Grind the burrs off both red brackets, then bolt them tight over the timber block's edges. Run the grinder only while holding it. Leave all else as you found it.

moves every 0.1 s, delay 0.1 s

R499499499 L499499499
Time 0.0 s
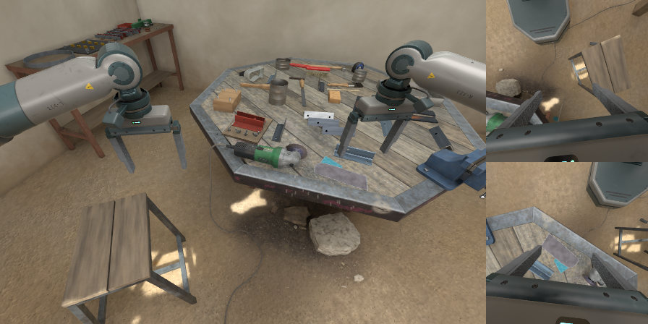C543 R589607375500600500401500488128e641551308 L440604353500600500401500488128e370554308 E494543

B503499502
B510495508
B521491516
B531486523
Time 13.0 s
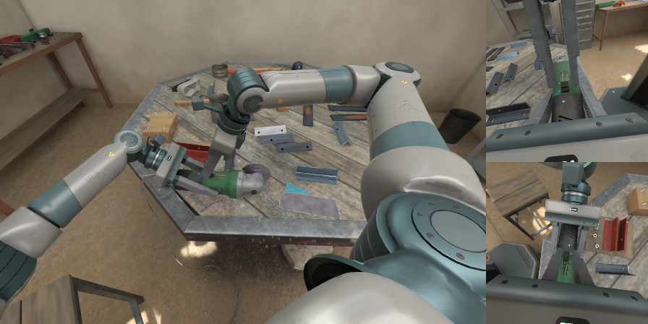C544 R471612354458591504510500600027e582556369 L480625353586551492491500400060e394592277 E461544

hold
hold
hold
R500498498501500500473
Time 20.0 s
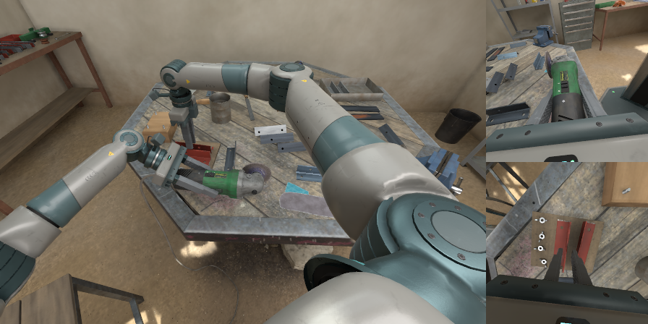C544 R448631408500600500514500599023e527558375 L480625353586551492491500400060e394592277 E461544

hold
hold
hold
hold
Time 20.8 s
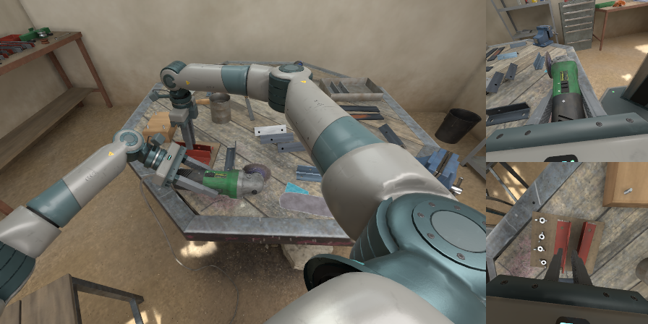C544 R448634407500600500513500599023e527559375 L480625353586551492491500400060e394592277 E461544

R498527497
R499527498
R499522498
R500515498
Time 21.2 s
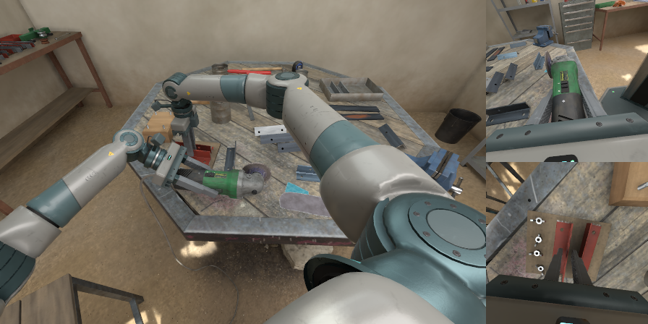C544 R447643407500600500513500599023e526564374 L480625353586551492491500400060e394592277 E461544

hold
R500502498
hold
R500498498500500500478
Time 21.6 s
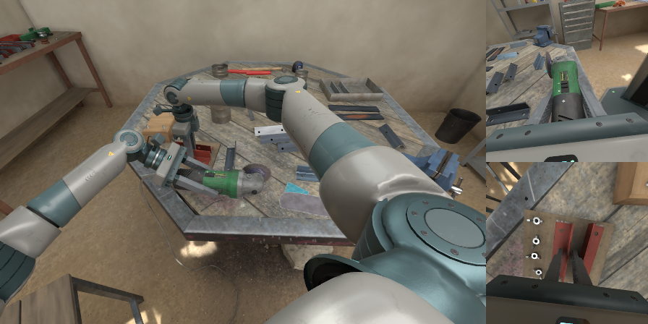C544 R447645407500600500513500599023e525565374 L480625353586551492491500400060e394592277 E461544

hold
hold
hold
hold
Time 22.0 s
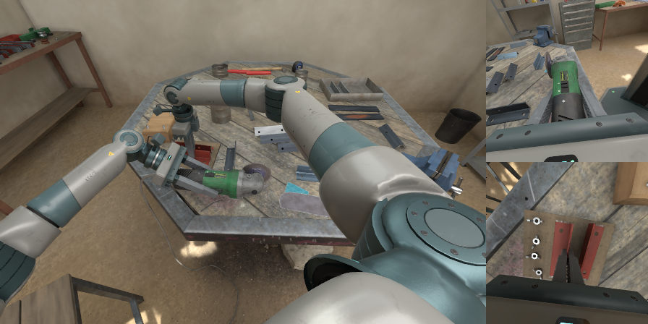C544 R447645407500600499513501599003e525565374 L480625353586551492491500400060e394592277 E461544

R500498498501500500500
hold
hold
hold
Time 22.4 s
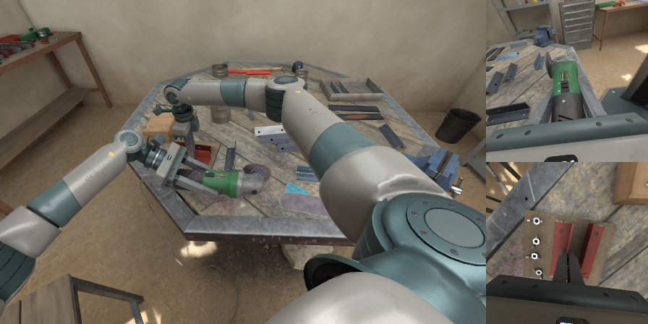C544 R447645407500600500513500599003e525565374 L480625353586551492491500400060e394592277 E461544

hold
hold
hold
hold
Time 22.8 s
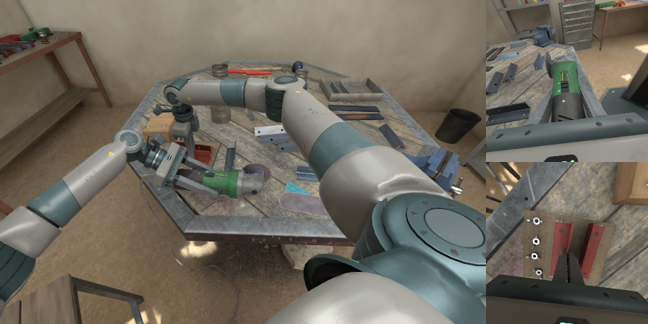C544 R447645407500600500513500599003e525565374 L480625353586551492491500400060e394592277 E461544

hold
R501490498
R501480498
R504466498501503500500
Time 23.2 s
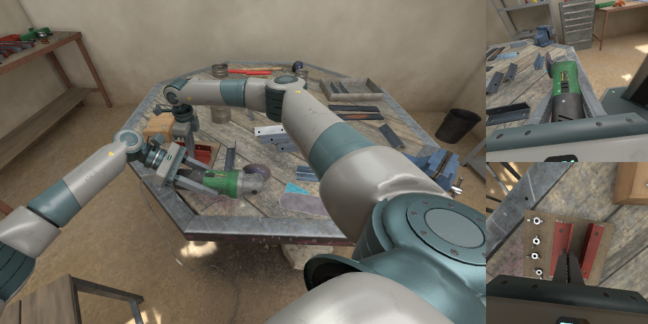C544 R447643407500600500513500599003e526564374 L480625353586551492491500400060e394592277 E461544

R509456496501507500500
R524454494501519500500
R541459491502531501500
R558467489503544501500
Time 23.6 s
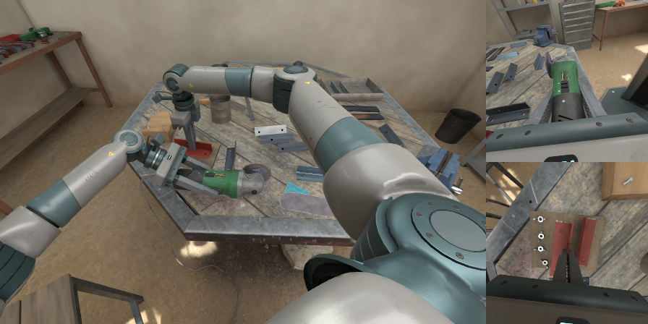C544 R453630406500600502529498596003e534558376 L480625353586551492491500400060e395592277 E461544

R570474487504552502500
R577478485504558503500e577491495
R580480484504560503500e579491490
R578481483504559504500e577493485
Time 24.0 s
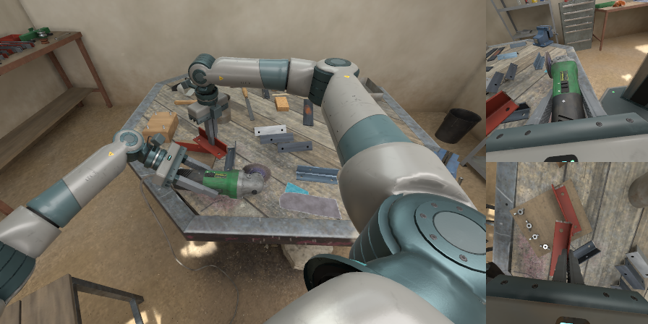C544 R476624403499600507579496562003e559555375 L480625353586551492491500400060e394592277 E461544

R573483480504555504500e571496482
R559487475503544504500e557497483
R543491471502532503500
R525495469501519501500
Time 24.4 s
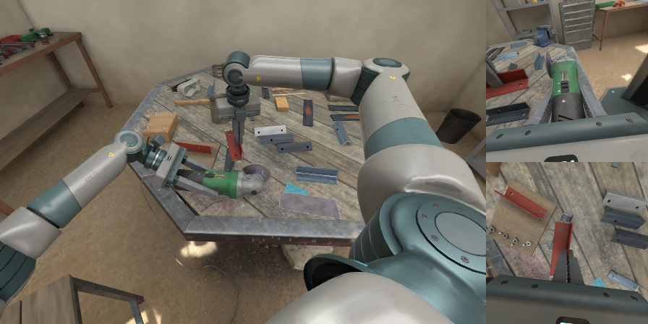C544 R497620396499599512599499513003e580553370 L480625353586551492491500400060e394592277 E461544

R513498471 L499494498
R505499479
hold
hold
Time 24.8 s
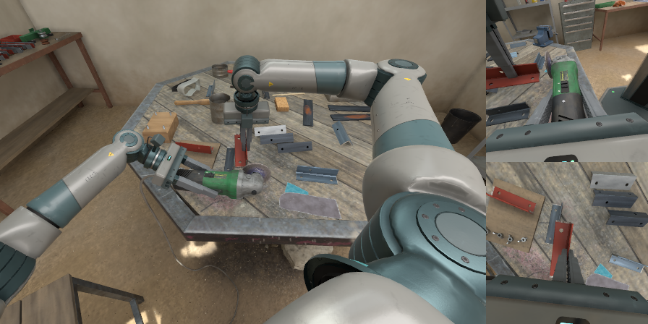C544 R500620389500599512600499505003e584553368 L480625353586551492491500400060e394592277 E461544

hold
hold
hold
hold
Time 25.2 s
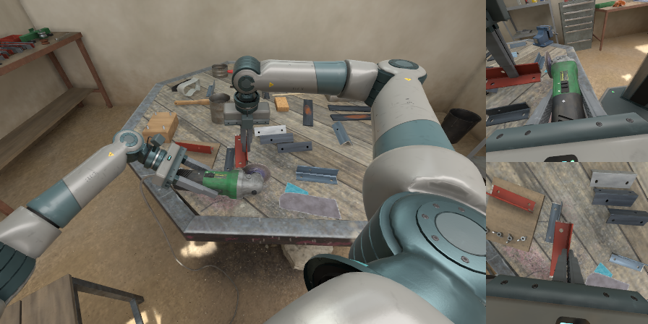C544 R500620389500599512600499505003e584553368 L480625353586551492491500400060e394592277 E461544

hold
hold
hold
hold
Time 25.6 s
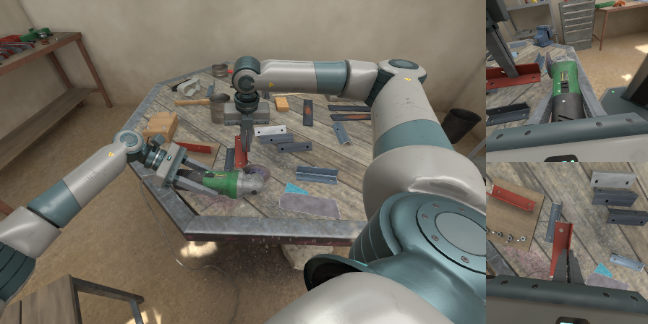C544 R500620389500599512600499505003e584553368 L480625353586551492491500400060e394592277 E461544

R499497497
R499498494500500501500
R499500491
R500501487
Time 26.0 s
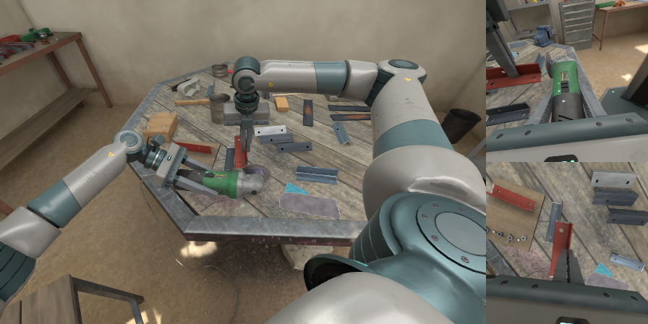C544 R500620388500599511600500505003e585554368 L480625353586551492491500400060e394592277 E461544

R500502484500500501500
R500501485
R500500487
R500499490
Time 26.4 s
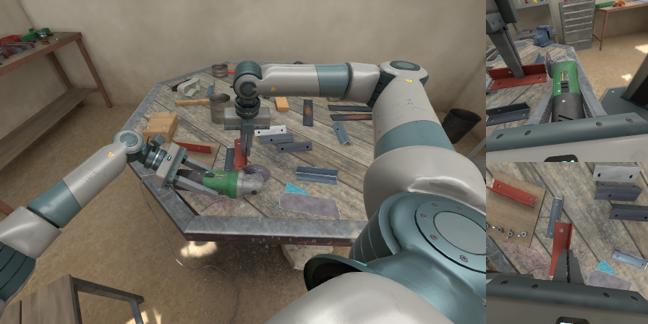C544 R500622384499599512600500505003e585554368 L480625353586551492491500400060e394592277 E461544

R500498492
hold
R500498495
hold
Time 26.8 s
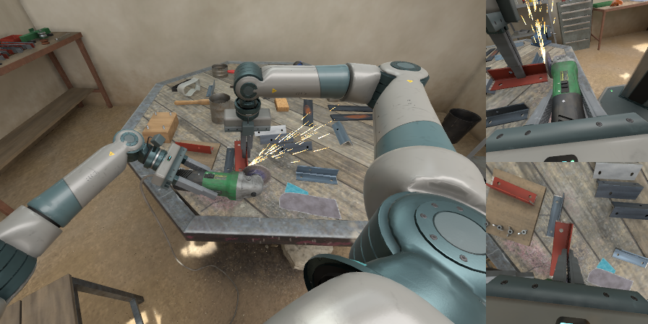C544 R500622383499599511600500505003e586554367 L480626352585551490489500401060e394592277 E461544

hold
hold
hold
R499497496
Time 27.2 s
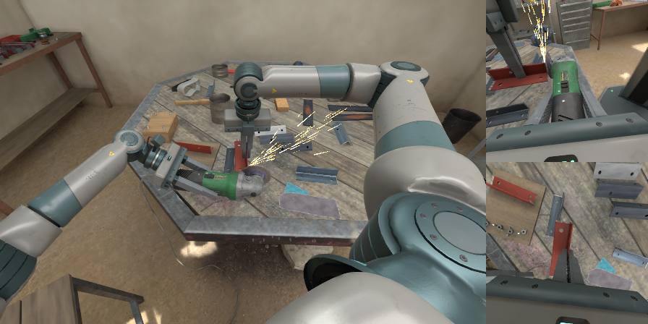C544 R500622383499599511600500505003e586554367 L479626352585551490489500401060e394592277 E461544

hold
R499496496
R499495495
hold
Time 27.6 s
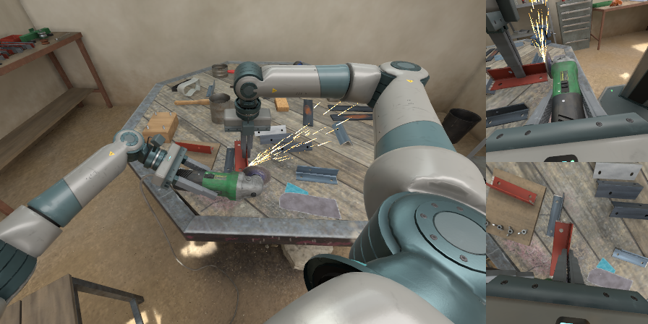C544 R500621383499599511600500505003e586554367 L479626352585551490489500401060e394592277 E461544

R499495495
R499495496
R499494496
R499494496
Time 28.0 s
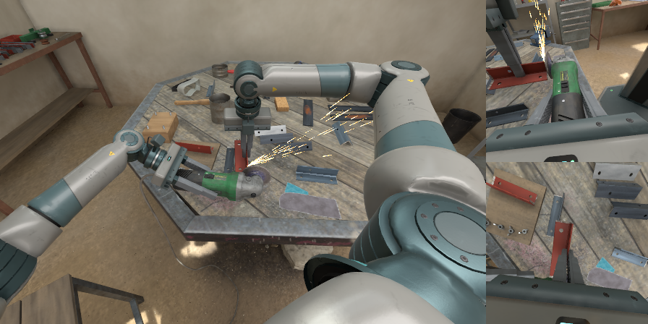C544 R500620383499599511600500505003e586554367 L479626352585551490488500401060e394592277 E461544

hold
R500495496
R500495496
R499495496
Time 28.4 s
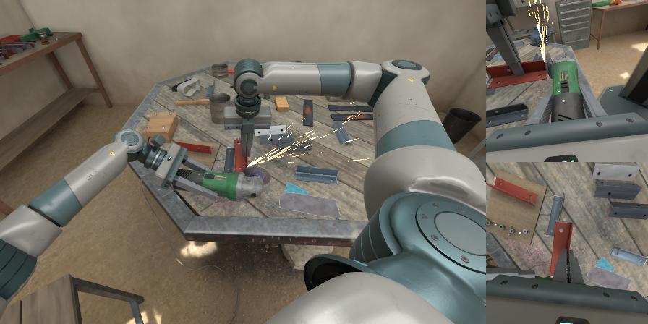C544 R500619382499599511600500505003e586553367 L479626352585552490488500401060e394592277 E461544

R499495496
R499495496
R499495496
R499495496
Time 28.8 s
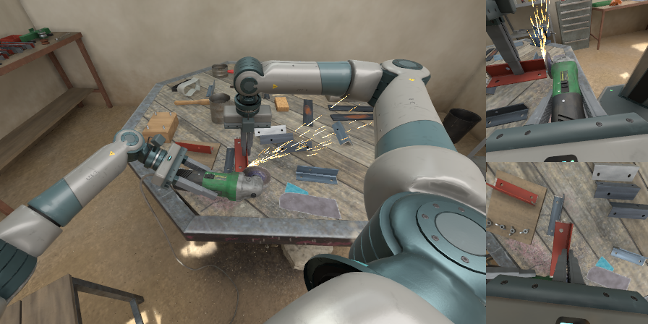C544 R500618382499599511600500505003e586553367 L479626352585552490488500401060e394592277 E461544

R499495496
R499494496
R499494496
R500495496
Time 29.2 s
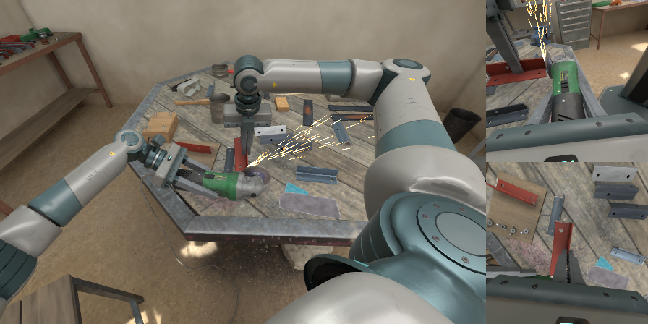C544 R500617382499599511600500505003e586553368 L480626352585552490488500401060e394592277 E461544

R500495496
R500495496
R499495496
R499495495
